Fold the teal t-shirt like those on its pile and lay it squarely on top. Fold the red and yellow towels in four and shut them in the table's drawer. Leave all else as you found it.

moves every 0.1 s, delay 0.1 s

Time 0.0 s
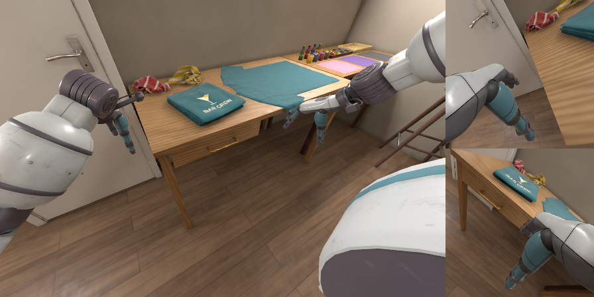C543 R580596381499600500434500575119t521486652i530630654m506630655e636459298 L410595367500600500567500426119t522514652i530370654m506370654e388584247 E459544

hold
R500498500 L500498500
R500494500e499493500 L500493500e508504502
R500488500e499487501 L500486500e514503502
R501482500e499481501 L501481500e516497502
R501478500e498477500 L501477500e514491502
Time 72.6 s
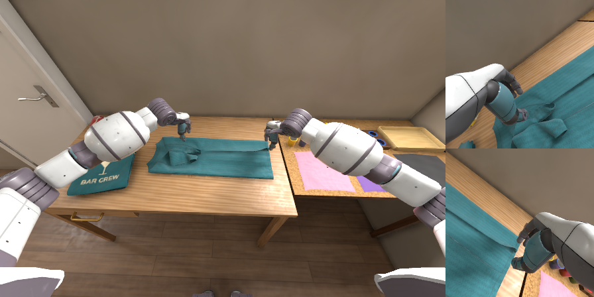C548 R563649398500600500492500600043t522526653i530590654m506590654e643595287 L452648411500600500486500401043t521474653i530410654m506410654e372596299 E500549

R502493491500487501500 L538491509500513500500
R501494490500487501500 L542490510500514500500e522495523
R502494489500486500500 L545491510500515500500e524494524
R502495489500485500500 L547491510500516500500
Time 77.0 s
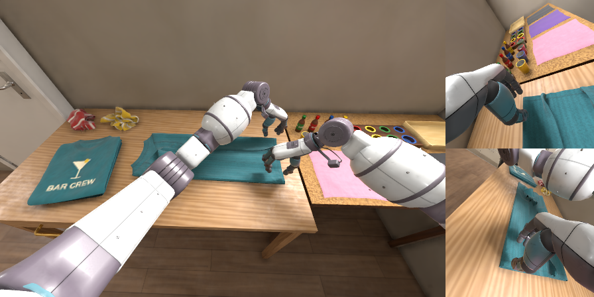C548 R559636348500600499404500528044t522526653i530590654m506590654e653593257 L562636402500600500404500472044t521474653i530410654m506410654e461602317 E500549

hold
R500505500 L501506499e498499501
R500508499 L501510498e496499502
R499511499 L501513498e495499502
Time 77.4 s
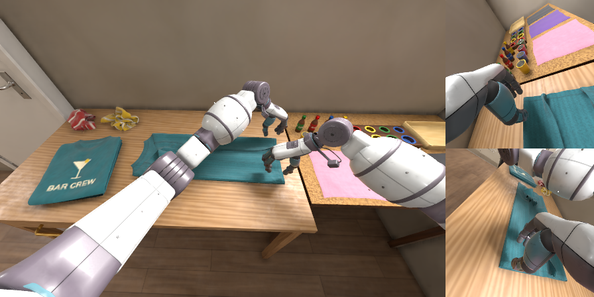C548 R559637348500600500404500528044t522526653i530590654m506590654e653593257 L562636403500600500404500472044t521474653i530410654m506410654e461602318 E500549

R499513499 L501515498e495500501
R498514499 L502516497e494498502
R499515499 L503517497499500500500e493497503
R499514499 L503516497e496499502
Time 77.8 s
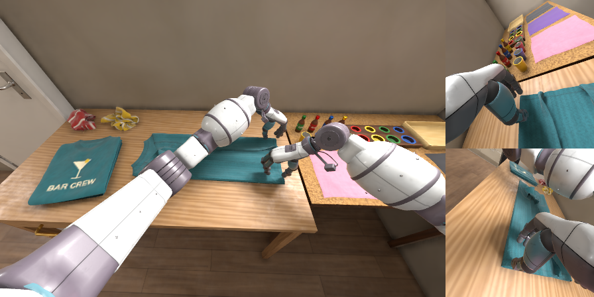C548 R558642348500600500404500528044t522526653i530590654m506590654e653595256 L563642402500600500404500472044t521474653i530410654m506410654e459602318 E500549

R499513499 L502515498e499503499
R499510500 L501513498e501504497
R499509500 L501511498
hold
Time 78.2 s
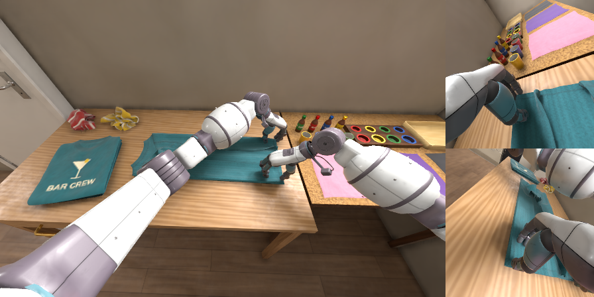C548 R558646347500600500404500528044t522525653i530590654m506590654e652597255 L563647401500600500404500472044t521474653i530410654m506410654e458602318 E500549

R500506499
Rt500501500 L500504500
hold
Rt500502500m500501501 Lm500499501
Ri501501501
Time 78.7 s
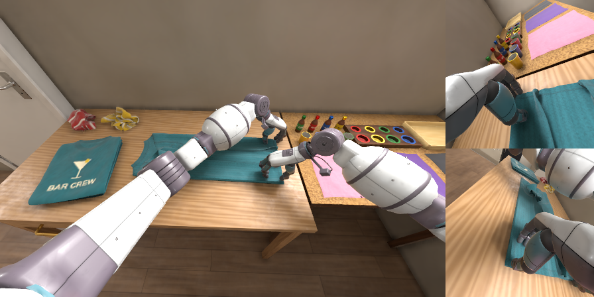C548 R558647348500600500404500528045t521525653i529590654m506590654e652597256 L564649401500600500404500472044t521474653i530410654m506410654e458602318 E500549

L500505500
L500506500t501500501
hold
Ri500501500 Lt502500500m500498501
Lt502500500
Rt501502500
hold
Rt500503500i500498500m500498500 Lt501498500i500501500m500501501
R499506500t500506500i500494500m500495500 L499506500t501495500i500504500m500504500
R498506501m500495500 L498506500m500505500
R498506501i500494500m500495500 L497506500t501495500i500504500m500505500
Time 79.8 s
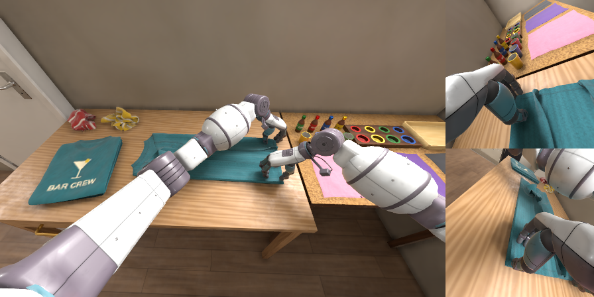C548 R558647348500600500404500528041t521526653i530587655m506587655e652597256 L564649401500600500404500472040t521473653i530412654m506412654e458602319 E500549

R498506501t501506500i500494500m500495500 L497506500t501495500i500504500m500504500
R498506501i500494500m500495500 L497506500t501495500i500504500m500504500
R497506501t501506500i500493500m500495500 L497506500t501495500i500504500m500504500
R497506501t500501500i500493500m500495500 L497506500t501495500i500504501m500504501
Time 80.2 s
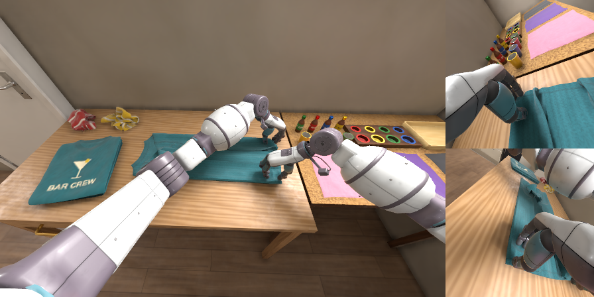C548 R557647348500600500404500528032t521530654i530581655m506582655e651598257 L563649400500600500404500472031t521469653i530417654m506418654e457603318 E500549

R497506501i500493500m500495500 L497506500t501495500i500504501m500504501
R498506501i500492499m500495500 L496506500t501495500i500505500m500504500
R498506501i500492499m500495500 L496506500t500494500i500507500m500505500
R498506502i500492499m500495500 L497506500t500494500i500507500m500505500
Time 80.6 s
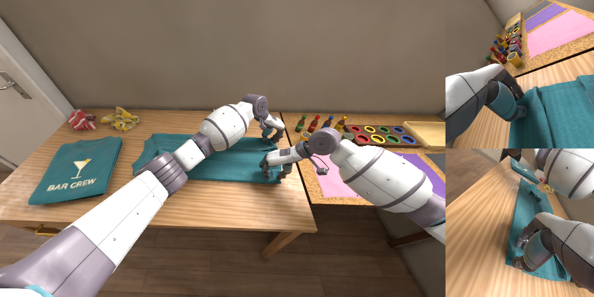C548 R555647349500600500404500528026t521528654i530573655m506576655e650598257 L561648400500600500404500472021t521464653i530422655m506423654e456603318 E500549

R497506502i500493500m500495500 L498506500t500495500i500507500
Ri500494500m500495500 L497506500t500494499i500508499m500505500
R498506501i500493499m500495500 L497506500t500493499i500508499m500505500
R498506501i500493499m500494500 L497506500i500507499
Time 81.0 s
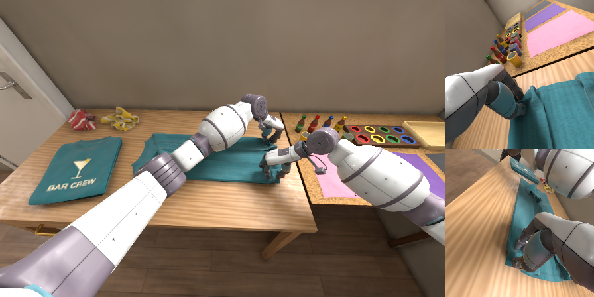C548 R554647349500600500404500528021t521527654i530567655m506571655e650599258 L561648400500600500404500472011t521460654i530429655m506427654e455603318 E500549

R498506501m500494500 L497506500t500499500i500506500m500505500
R499506501m500494499 Li500507499m500505500
Rt501508499i500499500m500499499 Lm500505500
Rt502519496i499493497m500496497 Li500504499m500505500
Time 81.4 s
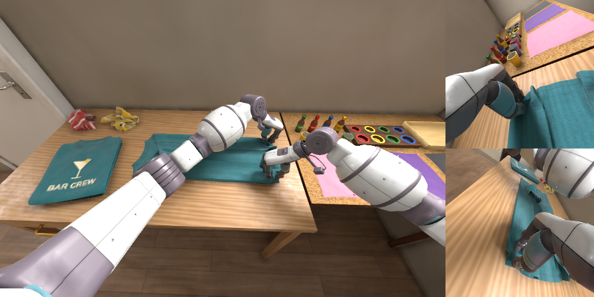C548 R554647349500600500404500528016t521527654i530561654m506565655e649599259 L560648400500600500404500472005t521459654i530434656m506432655e454604318 E500549

Rt503530493i499486494m500493496 Lt501497500m500501500
Rt504535489i499482491m501490495 Lt502485496i499510496m500504498
Lt503473492i498518493m501507496
Rt504531489i498484492m501493497 Lt504465486i498523489m501511494
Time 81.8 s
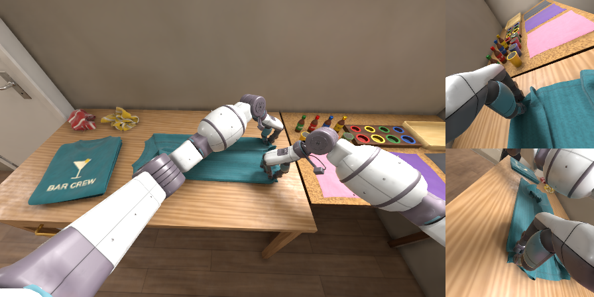C548 R554647349501600500404501528002t521536653i530556653m506560652e649599259 L560648400500600500404500472004t521459654i530436655m506434655e454604318 E500549

Rt504530490
Rm500492497 Li500523490
Rt503530490
Rt503531489m500491496 Lt504467487
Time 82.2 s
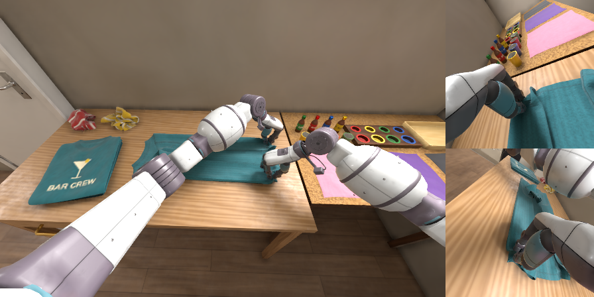C548 R554647349500600500404500528000t521538653i531558654m506559653e649599259 L560648400500600500404500472002t521458654i531437655m506434654e454604318 E500549

Lt504466487
Lm501511495
Rm502492496
R499504500
R497499500500500500500 L497500500
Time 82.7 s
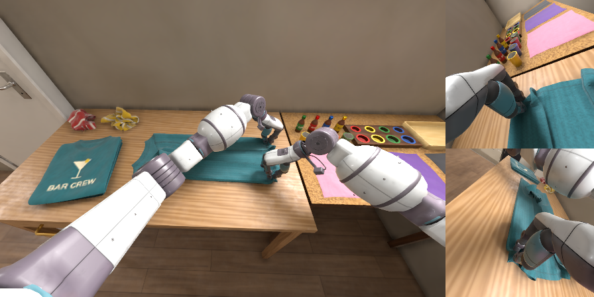C548 R554647349500600500404500528000t521539653i531559654m504558653e649599259 L560648400500600500404500472002t521458654i531438655m506434655e454604318 E500549

R494492501500500499500 L494493500500500499500
R491483501499500499500t503531489i497482491 L490484501m500512494
R488477501499500498500 L488477501501500498500
R486474501499500497500 L486473501501500497500
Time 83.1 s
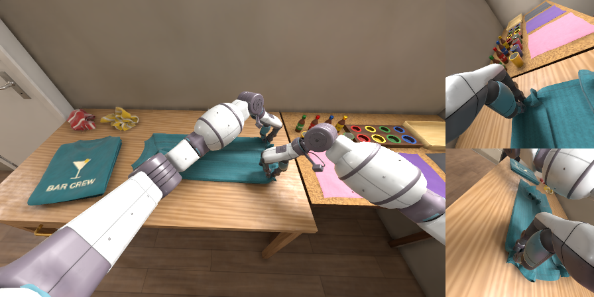C548 R551644349501600500404501528000t521539653i531559654m505559653e648599260 L557645399501600500404501472002t521458654i531438655m506434655e451604317 E500549

R484474500499500497500 L484474501500500497500
R481473501499500497500 L481474502500500497500
R478473501499500497500 L479473502500501496500
R475474501498500496500 L476474502501501496500t504465486
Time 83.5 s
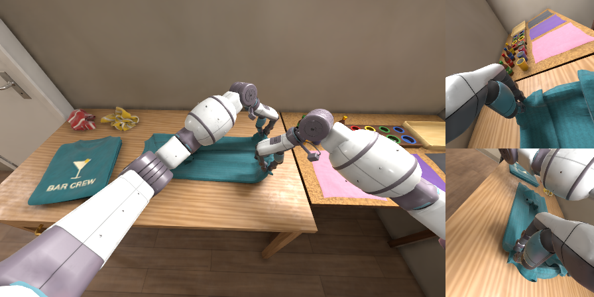C548 R544631349506600498404506528000t521539653i531559654m505559653e645598268 L550633400505600502404506472001t521458654i531438655m505435655e444603318 E500549

R474475502498500496500 L474475502501502496500
R473477502498500496500 L473477502501501496500
R473479502499500496500 L473479503500501496500
R474481501499500496500 L474482502500501496500
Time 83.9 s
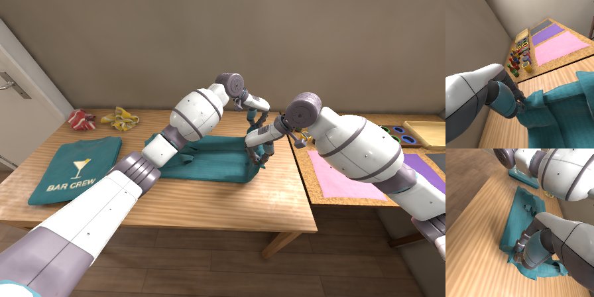C548 R535622350511599496405511528000t521539653i531559654m505559653e638598280 L541623401510599503404511474001t521458654i531438655m505435655e435602318 E500549

R476483501499500497500 L474484503500501497500
R478486501499500497500 L477487502500501497500e481496499
R481489501 L481489502500501498500
R487494501 L488494501
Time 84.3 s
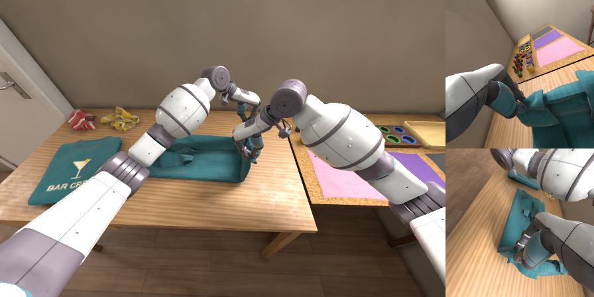C548 R525615350516599495406517528000t521539653i531559654m505559653e629598290 L530616402516599504405516475001t521458654i531438655m505435655e427601317 E500549

hold
R500500500500500500500
hold
hold
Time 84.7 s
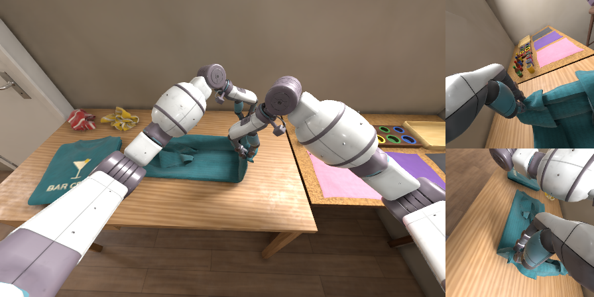C548 R522614350516599495406517528000t521539653i531559654m505559653e626598293 L528615402516599504405517475001t521458654i531438655m505435655e425601316 E500549

hold
hold
L499501500
R500501500
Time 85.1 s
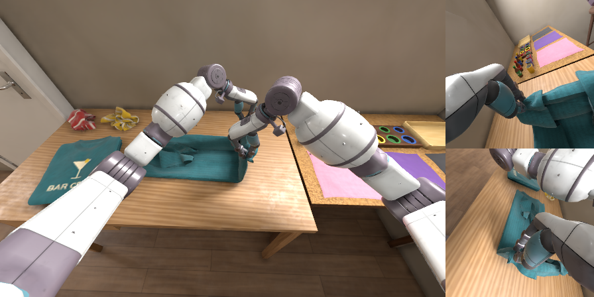C548 R522614350516599495406517528000t521539653i531559654m505559653e626598293 L528615402516599504405517475001t521458654i531438655m505435655e425601316 E500549

hold
hold
hold
R493496500500500499500 L493497501501500499500
R485493501 L485493501501501498500
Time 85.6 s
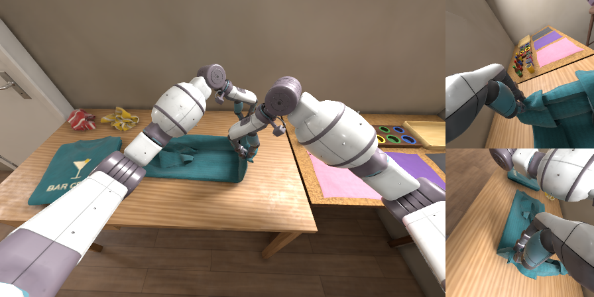C548 R522614350516599495406517528000t521539653i531559654m505559653e626598293 L528615402516599504405517475001t521458654i531438655m505435655e425601316 E500549

R479490501499499498500 L479490501
R477490502 L477490501500501498500
R476490501499500498500 L476490502500501497500
R475490502500500497500 L474491502500501497500
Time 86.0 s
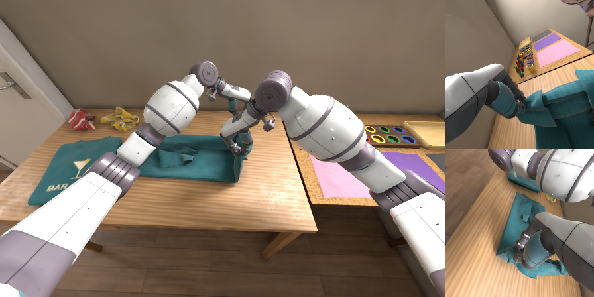C548 R515610351518598494406519527000t521539653i531559654m505559653e620597300 L521611402519598505405519477001t521458654i531438655m505435655e420601315 E500549

R473489501500500497500 L472490502500501497500
R470489502499499498500 L471490502501501497500
R469491502499499498500 L468491502501501497500
R468492502499500497500 L467492502500501497500
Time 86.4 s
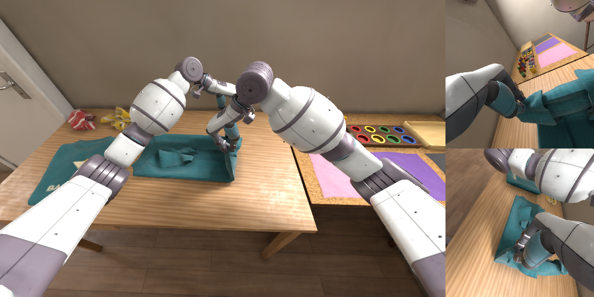C548 R504606351522597494406523527000t521540653i531559654m505559653e609596308 L510607403523597505405523478001t521458654i531438655m505435655e413601313 E500549

R466493502500500497500 L465494502500501497500
R464494502500499497500 L465495502501502497500
R464496502499499497500 L464497502501502497500
R463497502499500497500 L463497502500501496500
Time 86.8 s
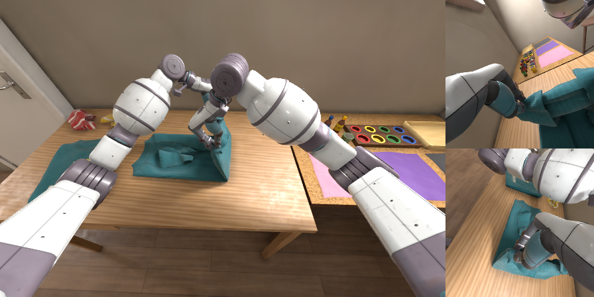C548 R491603352526596493407527526000t521540653i531559654m505559653e595593317 L496605404527596506406528480001t521458654i531438655m505435655e405601309 E500549

R461500502500500497500 L461501502500501496500
R459503502500499497500 L460503502501502496500
R458505502500499497500t504531489e464488514 L458506503501502496500
R458506502499499497500e470476518 L458507503500501496500
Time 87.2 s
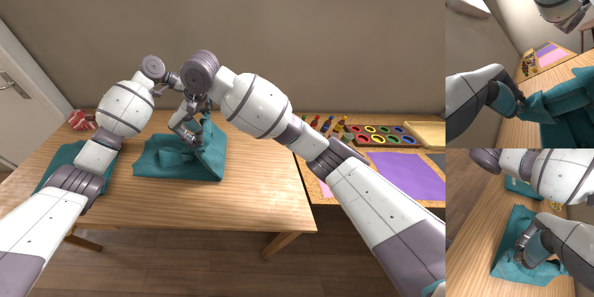C548 R475603353530595492409532525000t521540653i531559654m505559653e579591323 L480604404533594506407533482001t521458654i531438655m504435655e398602305 E500549

R458508502499499498500e474467519 L458509502500501496500
R458511502500499498500e471473516 L459511502500502496500
R459511503500499498500e465485510 L459511503501502497500
R460513502499499497500 L460513502501501497500
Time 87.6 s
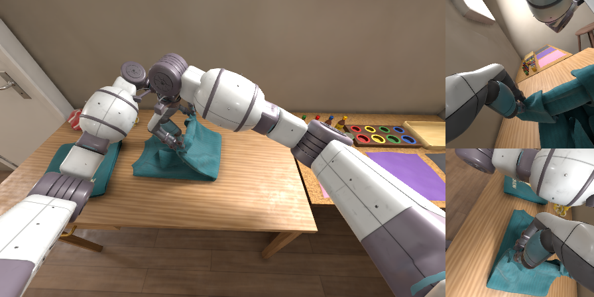C548 R458606354535593491410536524000t521540653i531559654m505559653e566580330 L463607405539592506409539485001t521458654i531438655m504435655e391602300 E500549

R462513502500499498500 L463513502501501496500
R464513501500499498500 L464513502500501496500
R467513501500499498500 L467514502500501497500
R470514501500500498500e471489501 L470514502500501498500e492497496
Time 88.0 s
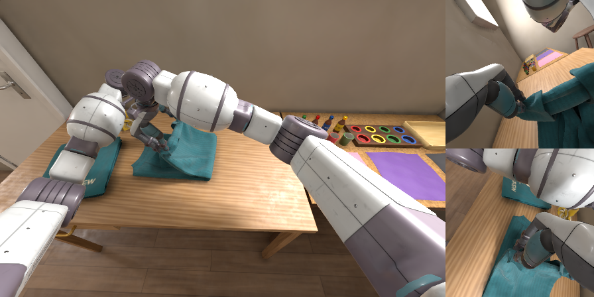C548 R444611355539592490411540522000t521540653i531559654m505559653e550578331 L450612406543590507411544486001t521458654i531438655m504435655e388603297 E500549

R472516501500500499500e478478505 L472516501500500498500e493497496
R473516502500500499500e480471507 L473516502501500498500e495499496
R475517501500500499500e479475505 L475518501501500498500e497501497
R477518501e479481502 L476519501500500498500e498501498
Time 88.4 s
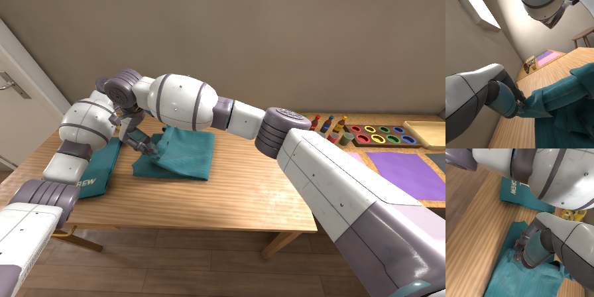C548 R430618355542590490412543521000t521540653i531559654m505559653e539571333 L436619406547588507413548487001t521458654i531438655m504435655e385602295 E500549

R478518501500500500500e479484500 L478518501500500498500e499500499
R480518501500500499500e479487499 L480518501500500498500e500499500
R482518501e479494497 L483519501500500498500
R483517501 L483518501
